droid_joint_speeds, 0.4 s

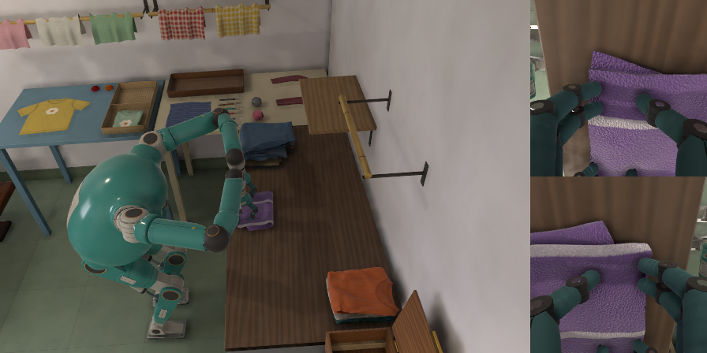R joints 121 55 -73 111 92 -91 -98, 487 -67 808, 8 0 -100, -100 -1 -8, 39, tips 0 -28 146, 12 28 146, -12 28 146. L joints 123 54 -75 110 -87 89 84, 488 58 807, 9 0 -100, 100 1 9, 35, tips 0 27 145, 12 -26 147, -12 -25 146. Torso joints 292. Base. Camera 565 -1330 2170, 1 74 -67, 100 -6 -5

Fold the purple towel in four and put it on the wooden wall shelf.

[-0.01, 0.00, 0.00, 0.01, -0.01, 0.00, 0.00, 0.68, 0.000, 0.000, 0.000, 0.000, 0.000, 0.002, 0.000, 0.000, 0.000, -0.01, 0.00, 0.00, -0.02, 0.02, 0.00, -0.02, 0.68, 0.000, 0.002, 0.002, 0.000, -0.003, -0.001, 0.000, -0.006, 0.000, 0.000, 0.000, 0.000, 0.000]
